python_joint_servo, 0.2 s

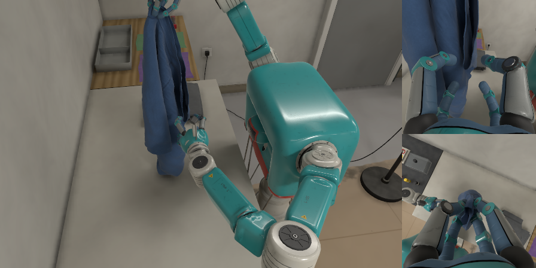R joints 151 36 -81 42 -62 101 -21, 443 -52 639, 53 25 -81, -22 -88 -42, 0, tips 0 -9 124, 9 0 125, 0 5 127, -10 0 124. L joints 94 76 -84 129 25 15 -150, 379 42 322, 7 -99 -12, -68 -14 72, 52, tips 0 33 123, 33 0 123, 0 -33 123, -33 0 123. Torso joints 362. Base. Camera 444 737 946, -11 -72 -69, -99 15 0
right.servo_j([2.632, 0.627, -1.417, 0.731, -1.088, 1.755, -0.369])
right.gripper.move(0.000)
right.move_thumb(0.000, -0.009, 0.124)
right.move_index(0.009, 0.000, 0.125)
right.move_middle(0.000, 0.005, 0.127)
right.move_ring(-0.010, 0.000, 0.124)
left.servo_j([1.649, 1.331, -1.464, 2.253, 0.436, 0.265, -2.622])
left.gripper.move(0.052)
left.move_thumb(0.000, 0.033, 0.123)
left.move_index(0.033, 0.000, 0.123)
left.move_middle(0.000, -0.033, 0.123)
left.move_ring(-0.033, 0.000, 0.123)
torso.move(0.362)
base.move(0.000, 0.000, 0.000)

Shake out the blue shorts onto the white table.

right.servo_j([2.633, 0.626, -1.417, 0.729, -1.088, 1.756, -0.371])
right.move_thumb(0.000, 0.022, 0.100)
right.move_index(-0.034, 0.000, 0.083)
right.move_middle(0.000, -0.040, 0.081)
right.move_ring(0.029, 0.000, 0.087)
left.servo_j([1.649, 1.332, -1.463, 2.254, 0.436, 0.265, -2.622])
